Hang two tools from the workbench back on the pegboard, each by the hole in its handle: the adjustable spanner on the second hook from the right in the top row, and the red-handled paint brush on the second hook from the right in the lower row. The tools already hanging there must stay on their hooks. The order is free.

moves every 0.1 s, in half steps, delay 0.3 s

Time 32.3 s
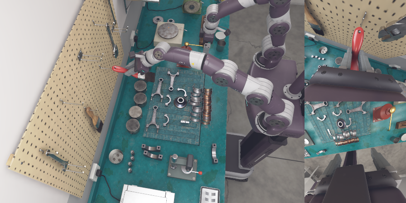C562 R560748467501600501518499598094e618656455 L454732418426566508503492600024e562694386

Re494500501 L492512501506500528500e512536497
L492512503506500528500
L490510503506500528500
L490510503506500528500
Re500500500 L490510501507500530500e506588497
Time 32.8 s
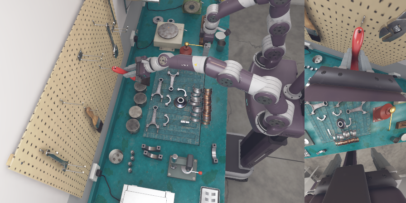C562 R560748467501600501518499598094e618656455 L452736418412547510505488599024e566699385

Re500500500 L490510499505500530500e502580498
L488510499504500528500e496560500
L488510499506500528500e490544503
Re500502500 L488508501506500528500e486538505
L486506501506498528500e481536508
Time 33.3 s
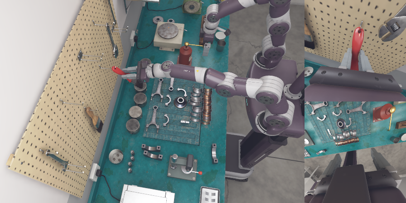C562 R560748467500600501518499598094e618656455 L448739419403523512509485598024e567718384

Re496498500 L486506501506498528500e479542508
Re496498500 L488506501507500530500e479548508
Re494498501 L486504501507500530500e477550508
Re494500501 L486502501506500528500e473552508
Re498500500 L488500501504500528500e473554508
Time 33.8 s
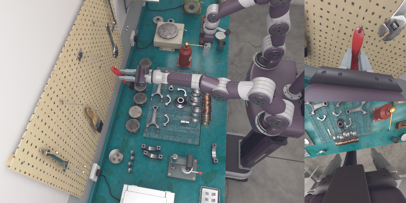C562 R560748467500600501518499598094e618656455 L444741420401497512513483598024e563729386

Re496502500 L486500497500500522500e474546504
Re494502501 L486500495493500513500e476532502
Re498500500 L483500493489498507500e478520500
Re498500500 L483500491484498505500e480512500
Re494502501 L483500491484498503500e480510498
